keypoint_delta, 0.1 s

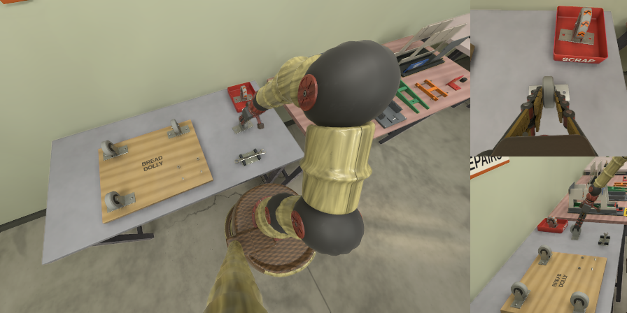R 57 710 559, -19 91 37, 89 0 46, 25. Camera 800, 0 91 42, 100 0 0

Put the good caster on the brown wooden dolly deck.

R496486496522499512479500490
